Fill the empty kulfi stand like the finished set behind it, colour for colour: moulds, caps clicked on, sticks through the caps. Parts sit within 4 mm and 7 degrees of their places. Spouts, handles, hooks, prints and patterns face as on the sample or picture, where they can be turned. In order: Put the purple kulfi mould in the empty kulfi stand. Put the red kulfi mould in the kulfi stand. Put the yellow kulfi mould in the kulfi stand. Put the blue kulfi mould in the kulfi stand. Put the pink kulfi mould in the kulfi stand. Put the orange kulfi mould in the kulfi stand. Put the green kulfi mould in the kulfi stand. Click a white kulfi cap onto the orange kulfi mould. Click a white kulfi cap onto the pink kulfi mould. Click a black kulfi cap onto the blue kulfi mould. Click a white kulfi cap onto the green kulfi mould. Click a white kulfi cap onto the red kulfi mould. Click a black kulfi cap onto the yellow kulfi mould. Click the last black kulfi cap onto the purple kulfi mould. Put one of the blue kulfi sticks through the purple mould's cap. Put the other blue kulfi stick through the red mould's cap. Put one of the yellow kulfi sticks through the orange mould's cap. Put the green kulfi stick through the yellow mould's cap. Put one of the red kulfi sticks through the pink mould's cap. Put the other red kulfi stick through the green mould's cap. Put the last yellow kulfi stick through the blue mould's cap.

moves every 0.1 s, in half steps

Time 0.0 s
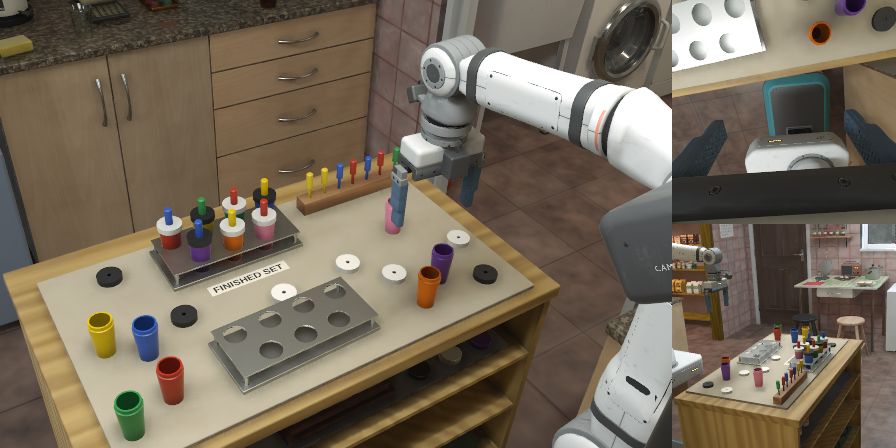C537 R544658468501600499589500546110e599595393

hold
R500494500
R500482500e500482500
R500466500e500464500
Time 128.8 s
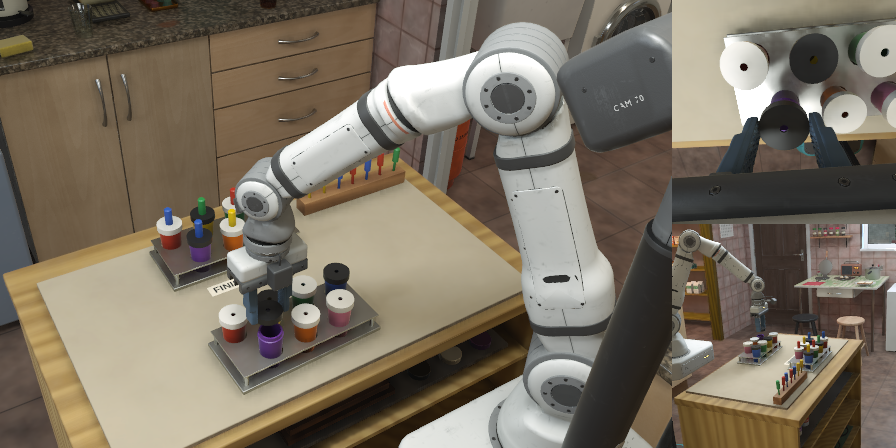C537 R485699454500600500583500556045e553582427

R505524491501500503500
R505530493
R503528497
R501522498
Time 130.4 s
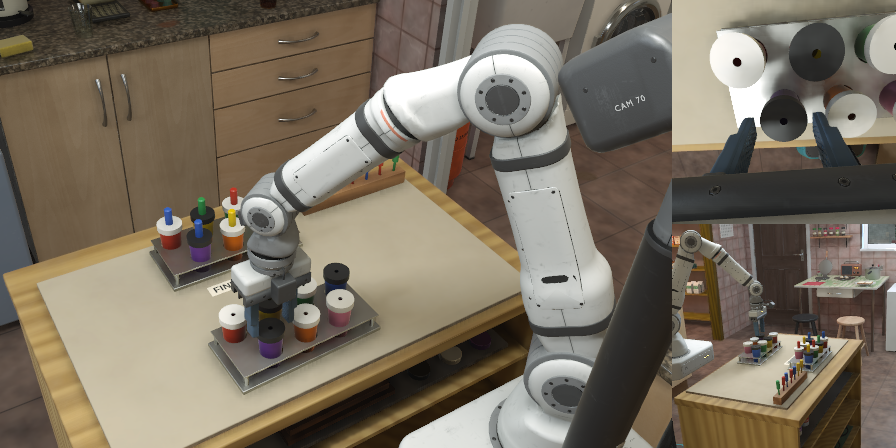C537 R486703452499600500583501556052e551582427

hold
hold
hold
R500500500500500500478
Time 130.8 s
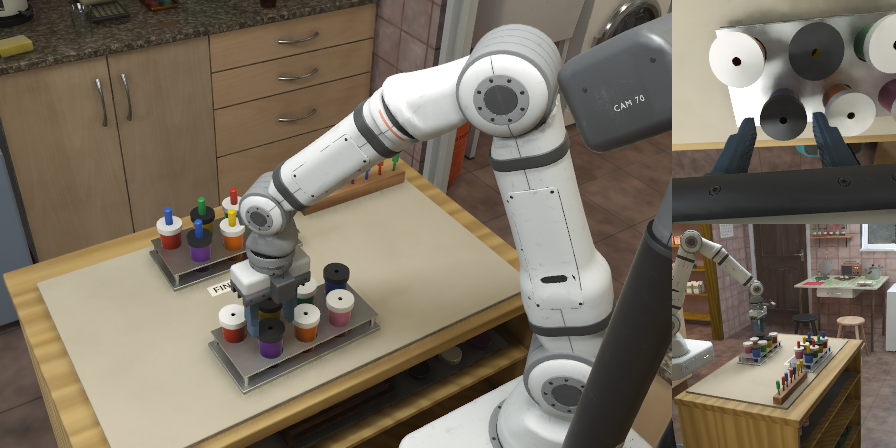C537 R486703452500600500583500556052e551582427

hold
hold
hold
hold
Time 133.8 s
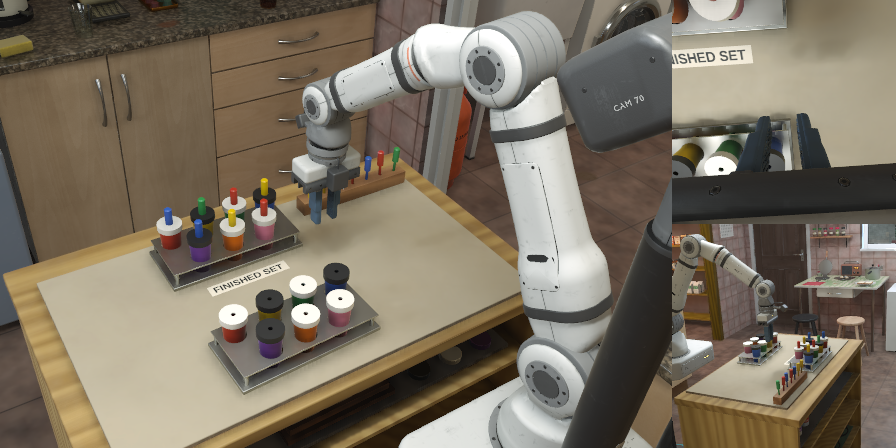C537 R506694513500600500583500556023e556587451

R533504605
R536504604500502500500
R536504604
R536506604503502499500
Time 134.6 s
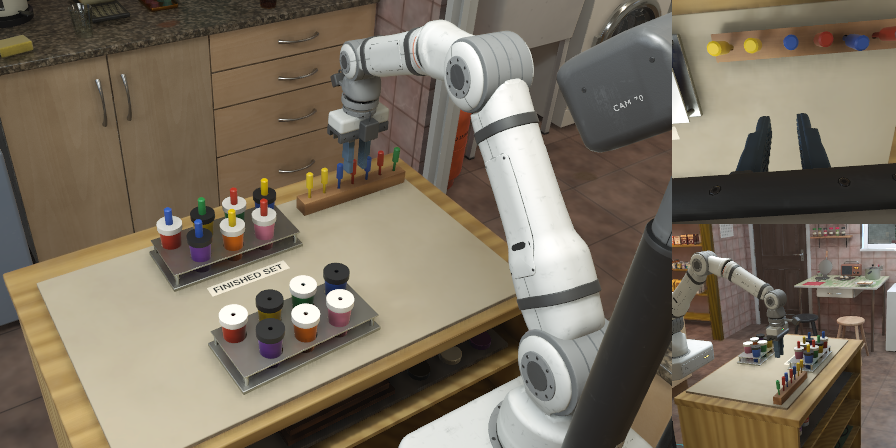C537 R521696558500600500584500555023e557605478

R533510599
R531512592
R522516569
R513516543
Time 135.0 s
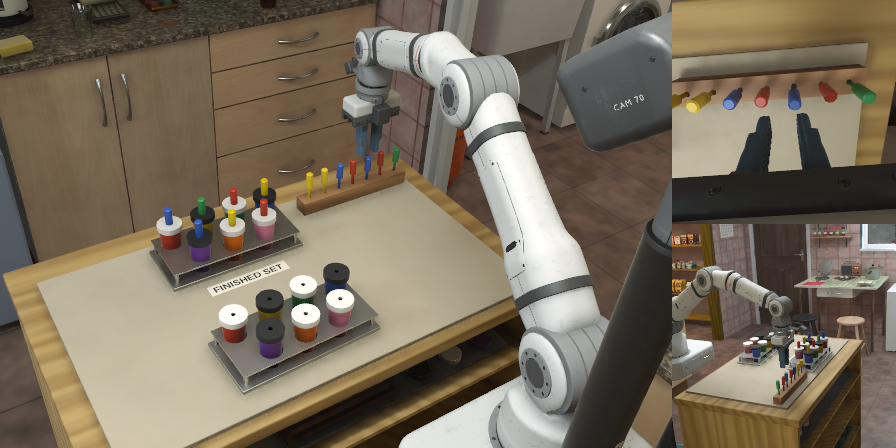C537 R528700577500600499584500555023e558619491

R504508518
hold
hold
R501500498500502500500
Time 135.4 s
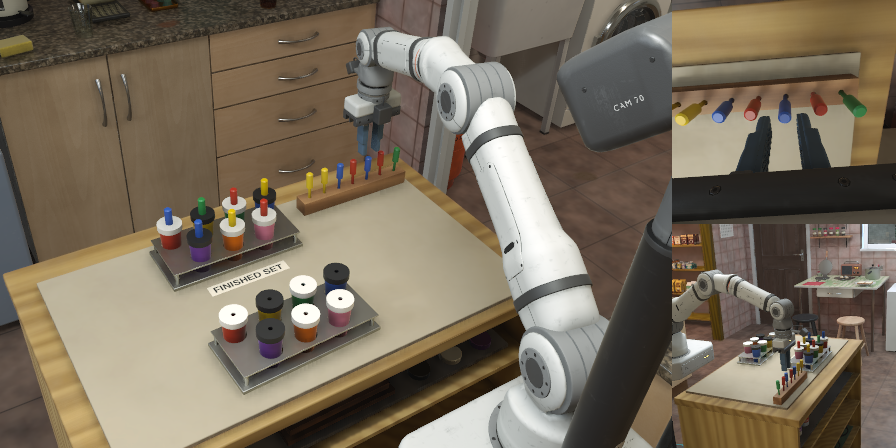C537 R528701579500600500584500554023e558622493

hold
hold
R502510501
R502524501
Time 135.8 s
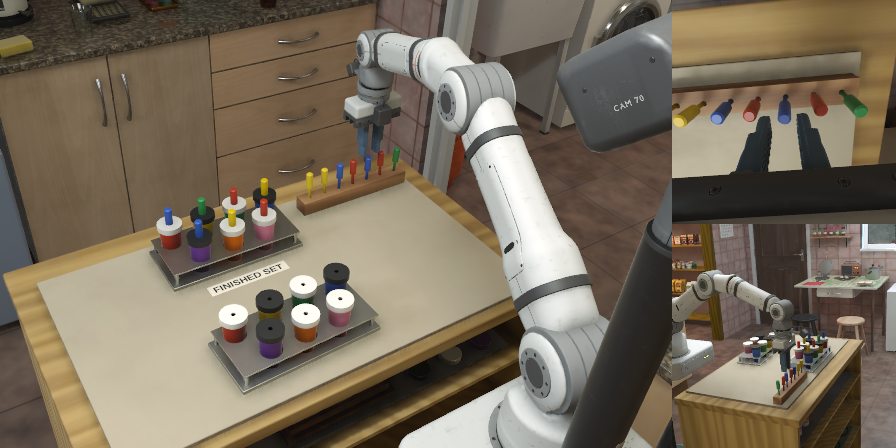C537 R528702579500600500584500554023e558622493

R502532501
R500530500
R501524498
R500518500500500500477
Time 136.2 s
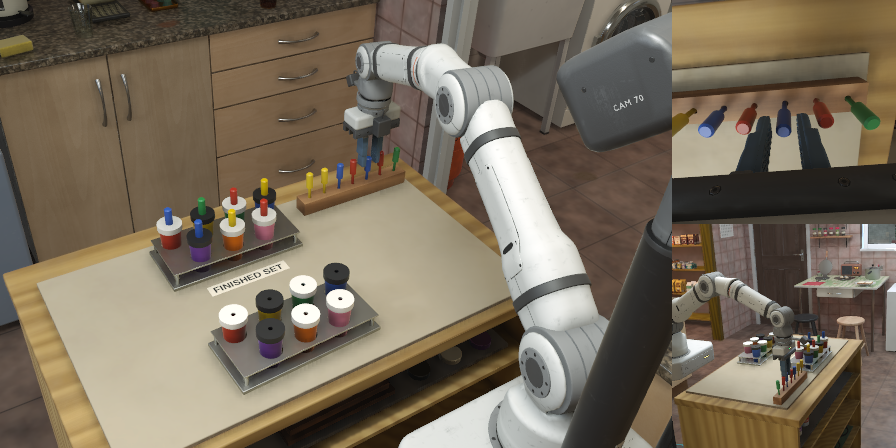C537 R528708579500600500584500554023e558624494

R500510500
R502504501
hold
hold
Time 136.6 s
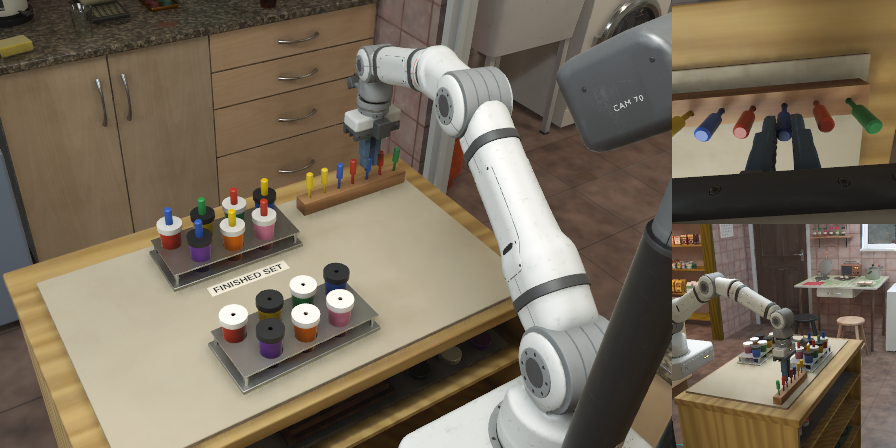C537 R529709579500600500584500554013e558624495

hold
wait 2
R500482500
R501460498
R501440498
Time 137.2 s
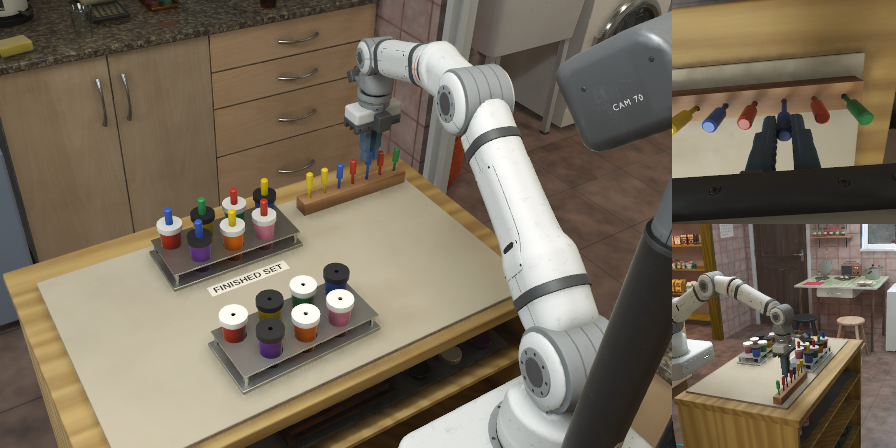C537 R529704579500600500584500554013e558623494

R499430496
R497416490
R494402481
R488408462
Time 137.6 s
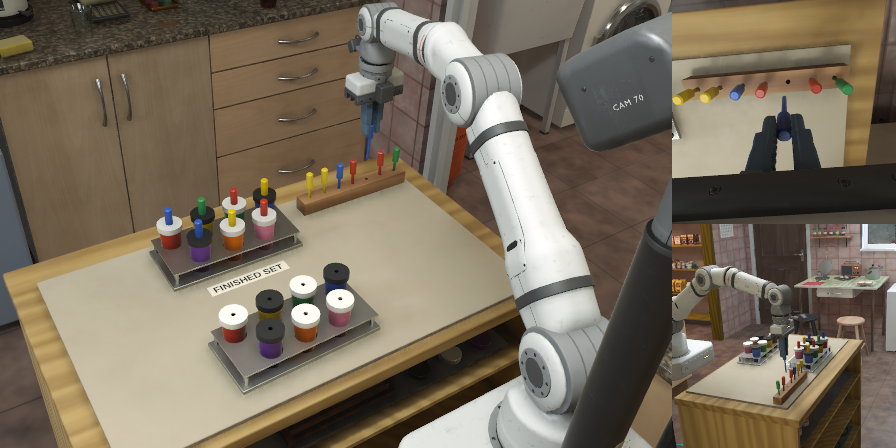C537 R528685576500600500584500554013e559617490

R481424445
R472446422498498499500
R468462404
R465478394
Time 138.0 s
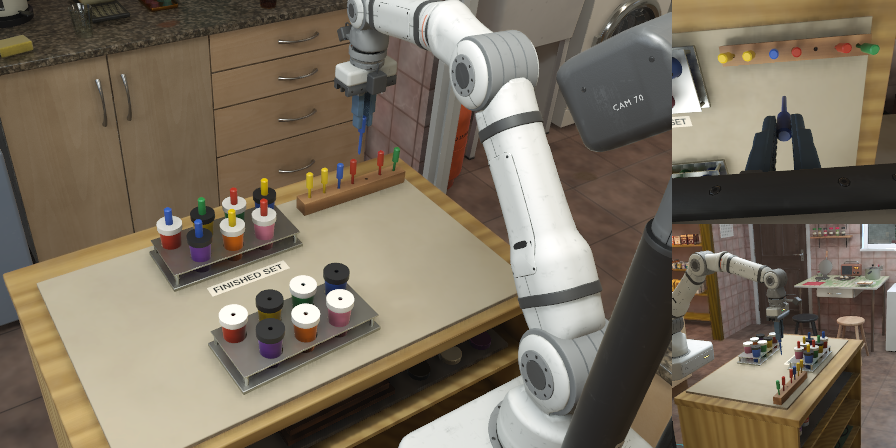C537 R522675559500600500584500555013e559603477

R463488394
R463496394
R463500394498498499500
R464504392
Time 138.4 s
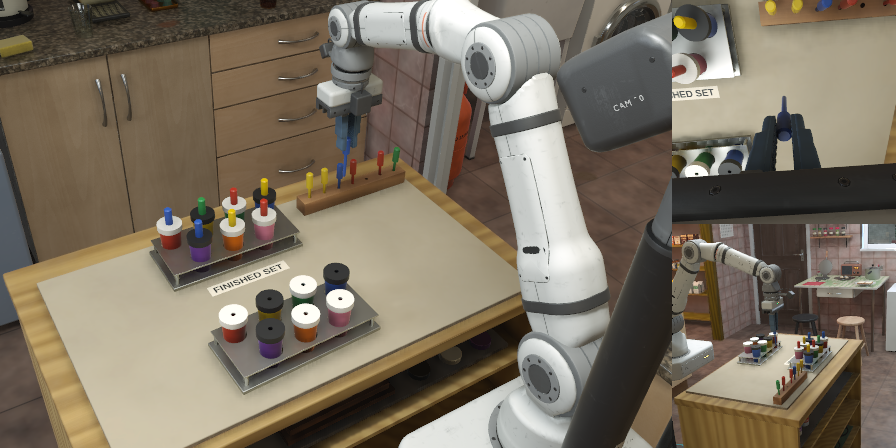C537 R513674536501600500583500555013e559591461

R463506394
R463508394
R463510394
R463510394
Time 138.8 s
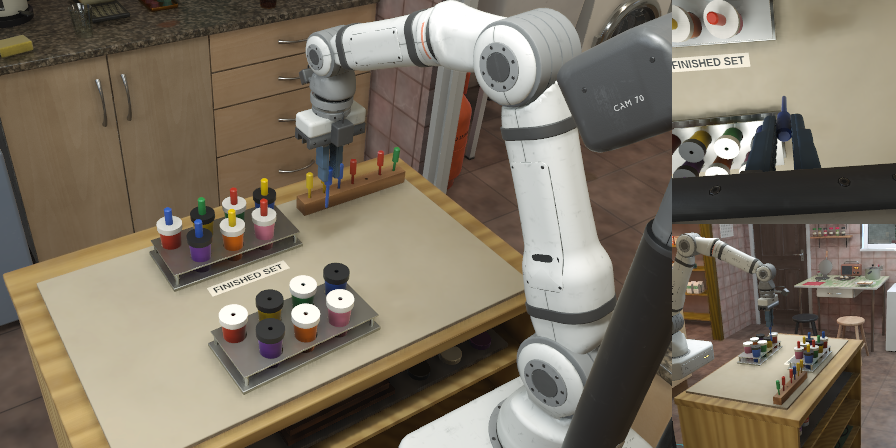C537 R506676513501600500583499555013e560585447

R465512394496498499500
R464512396
R462514396
R463514394
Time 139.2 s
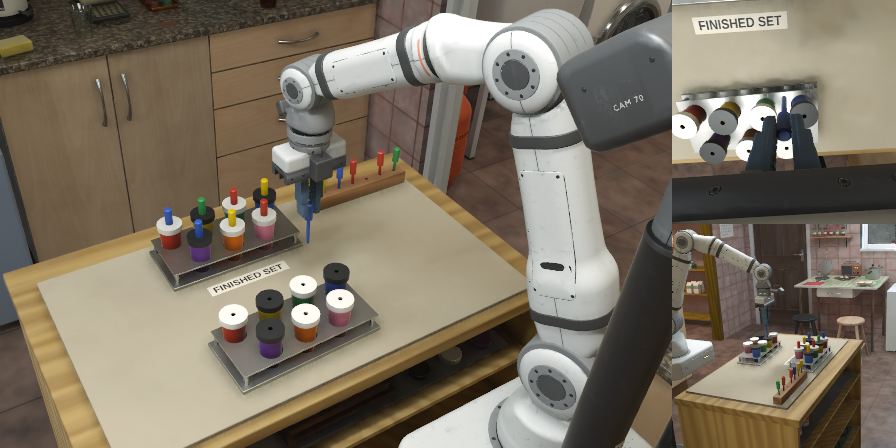C537 R498679491502600499583499556013e560581437

R463514394
R463514394497500501500
R463514394
R464514396
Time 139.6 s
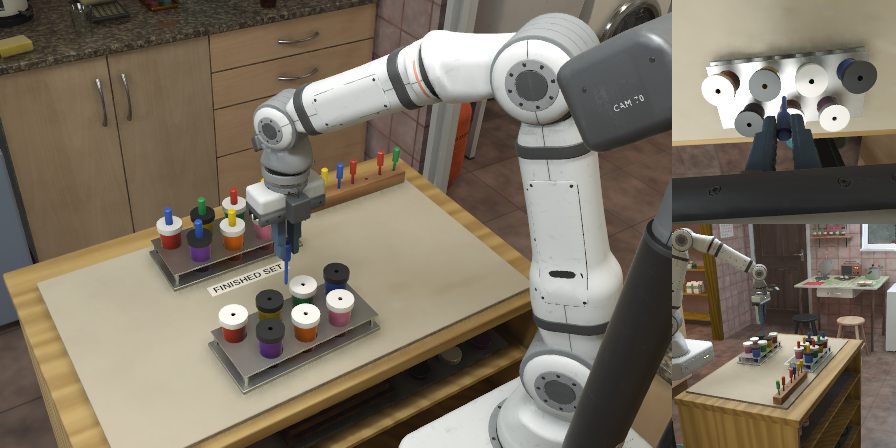C537 R490682468502600498583499556013e560580429

R468514404
R475512427
R483510452
R491506478
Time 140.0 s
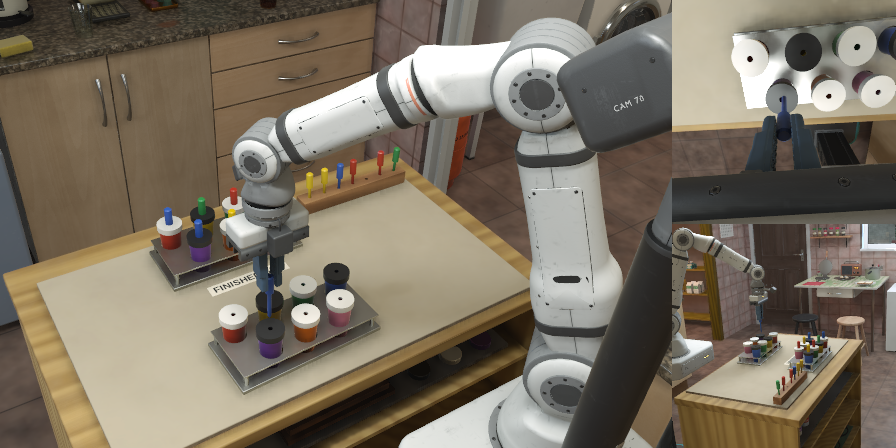C537 R485685454502600498583500556013e559579424

R498502493498498499500
R500498500
R499498502
R500500500
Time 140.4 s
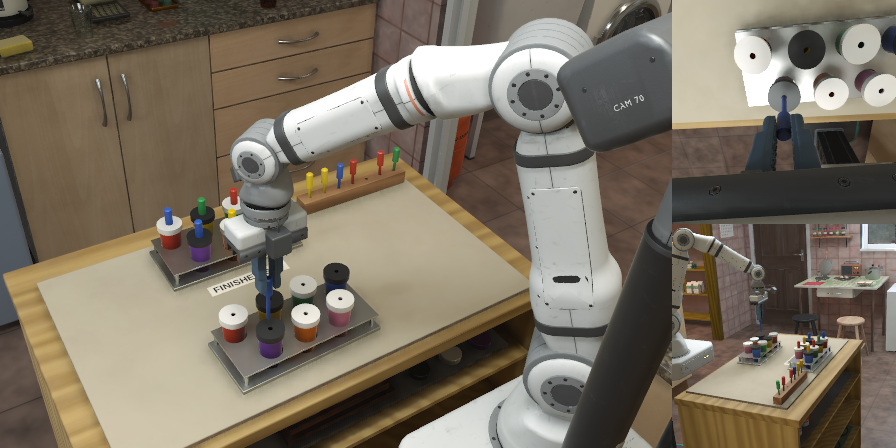C537 R485684454502600497582500557013e559579424

R504506495
R508512490498500499500
R507518492
R503522497
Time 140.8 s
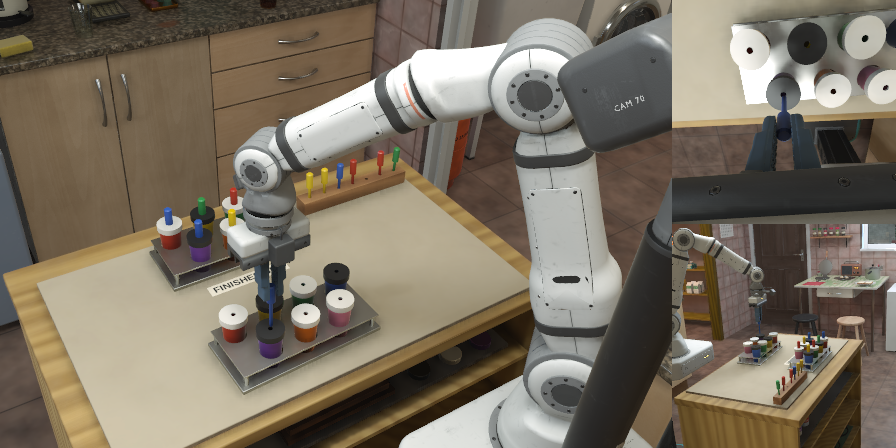C537 R486687452502600497582500557013e558580424

R500530500
R497538501
R500548500
R500550500
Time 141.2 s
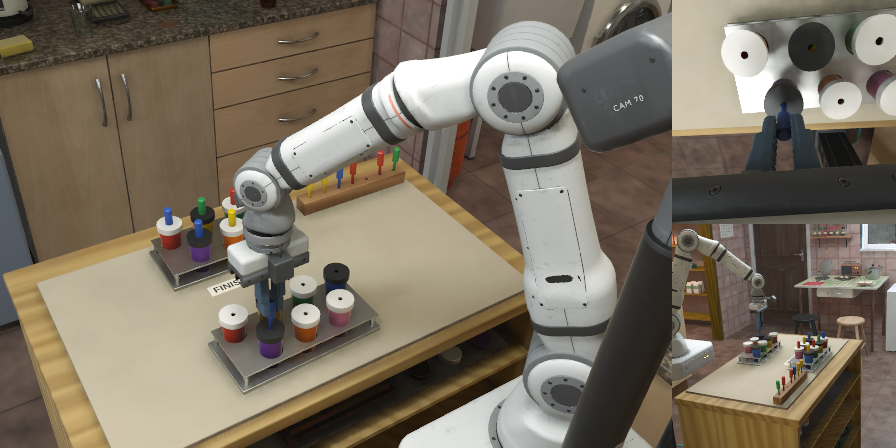C537 R486696452503600496582500557013e554581426

R500540500
R500526500
R500514500
R500506500500500500510
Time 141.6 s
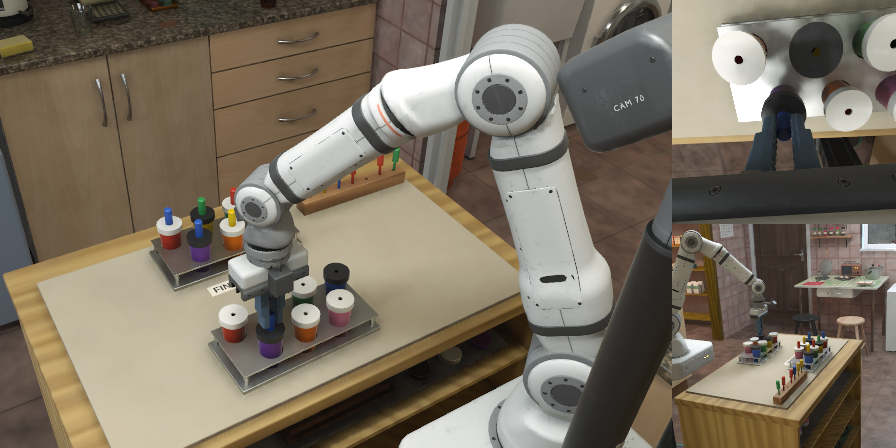C537 R486702452503600496582500557013e551583427

R500502500
hold
hold
hold
hold
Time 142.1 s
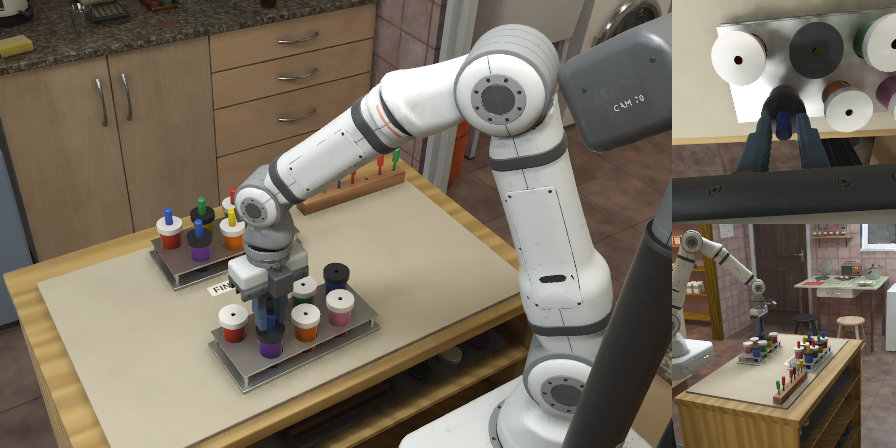C537 R486702452503600496582500557023e550583428

R500482500
R502466501
R504464508
R505474521
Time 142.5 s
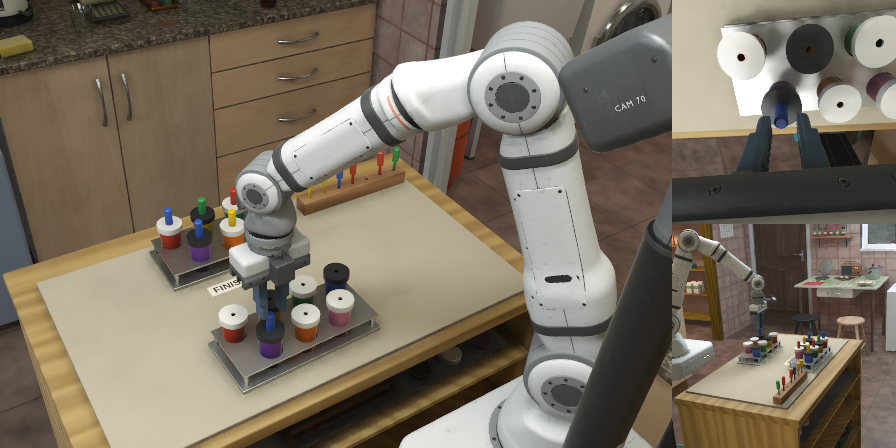C537 R486696453502600496582500557023e554581427

R510484550
R517490578
R523494597502502501500
R524496606
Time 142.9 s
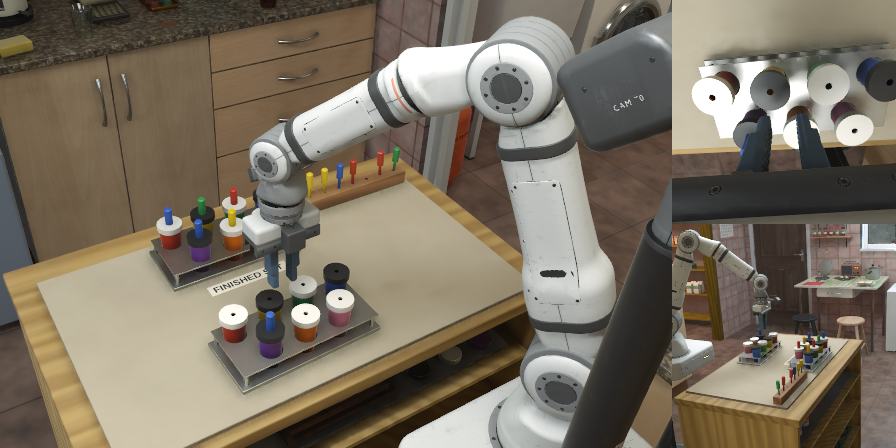C537 R490694470502600497583500556023e555582431

R526498607
R526502609502500501500
R524502608
R524502608
